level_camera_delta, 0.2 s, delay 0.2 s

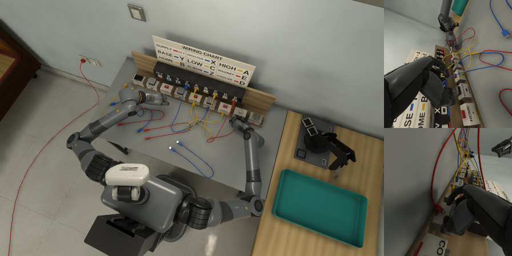R 291 1262 511, 24 54 81, -96 0 29, 16, tips 17 24 108, 26 69 109, 6 44 74, -13 41 66. L -178 1103 561, 22 84 49, -97 15 18, 15, tips 18 -24 108, 26 -68 109, 6 -43 74, -13 -40 66. Base. Camera 2108, 0 94 34, 100 0 0

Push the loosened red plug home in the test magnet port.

R499514500500499500494t500505500i500495500m500500500r500500500 L500500500500500500501t500501500m500500500r500500500
